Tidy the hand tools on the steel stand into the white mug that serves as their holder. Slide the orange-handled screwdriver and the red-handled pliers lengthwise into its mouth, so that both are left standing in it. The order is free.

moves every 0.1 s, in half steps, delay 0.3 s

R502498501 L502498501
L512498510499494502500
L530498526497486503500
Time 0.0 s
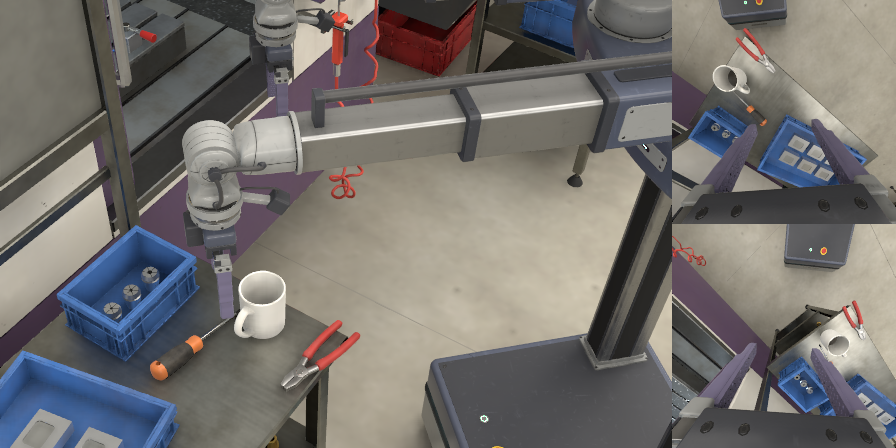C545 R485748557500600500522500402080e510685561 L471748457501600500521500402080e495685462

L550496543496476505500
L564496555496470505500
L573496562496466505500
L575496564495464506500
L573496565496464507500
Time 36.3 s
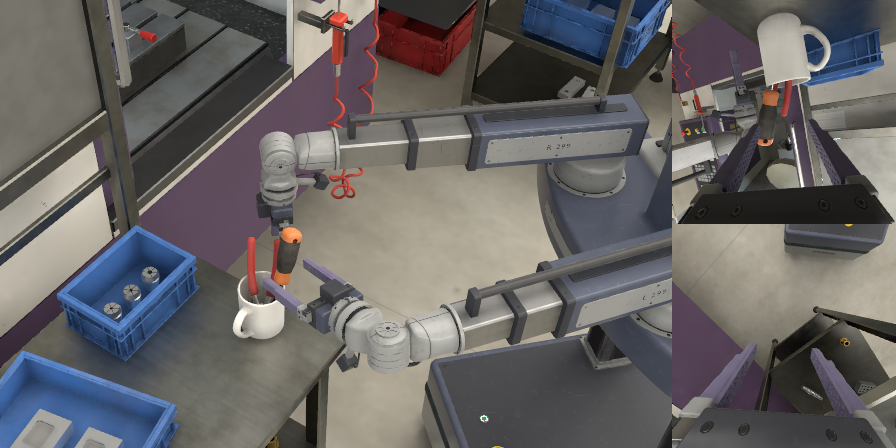C545 R485834557500600500522500402080e510771561 L493784496438521576422490439070e556771457

L522498471
hold
hold
hold
hold
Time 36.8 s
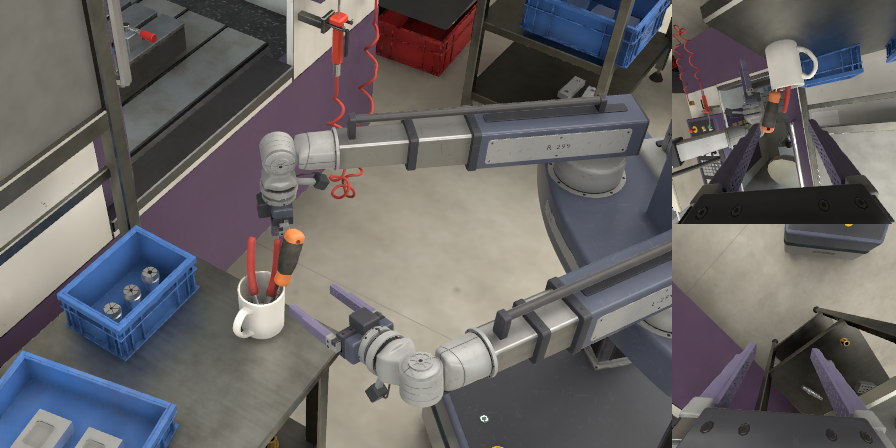C545 R485834557500600500522500402080e510771561 L502784484438521576422490439070e563771449

hold
hold
hold
hold
hold
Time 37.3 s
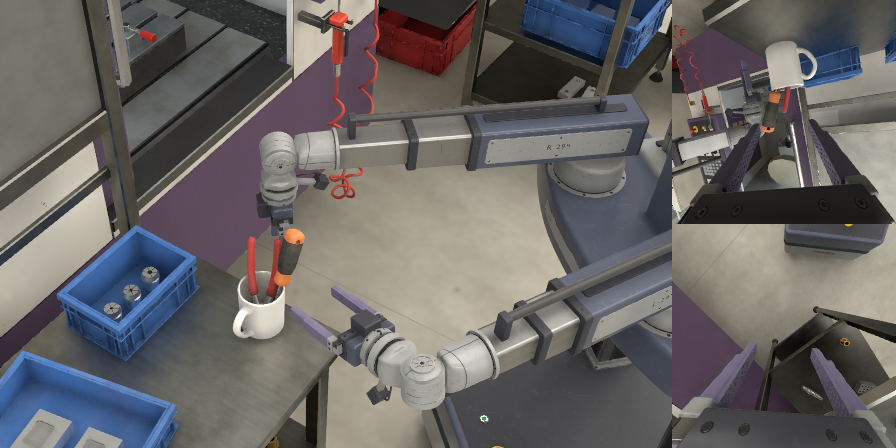C545 R485834557500600500522500402080e510771561 L502784484438521576422490439070e563771449

hold
hold
hold
hold
hold
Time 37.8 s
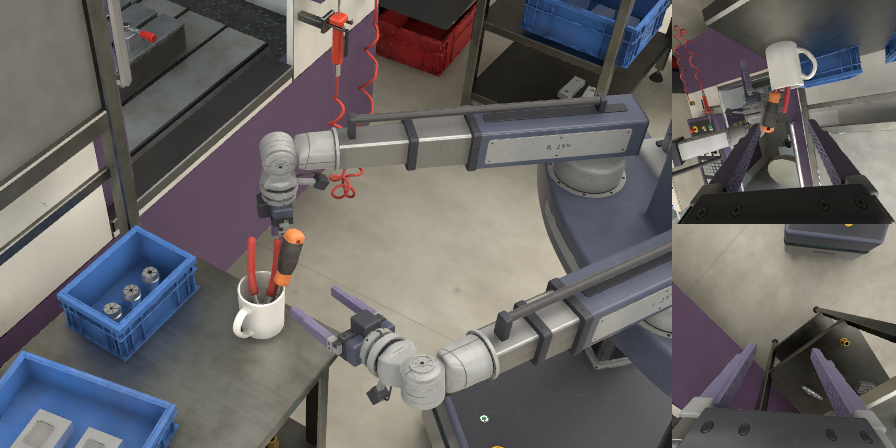C545 R485834557500600500522500402080e510771561 L502784484438521576422490439070e563771449

done
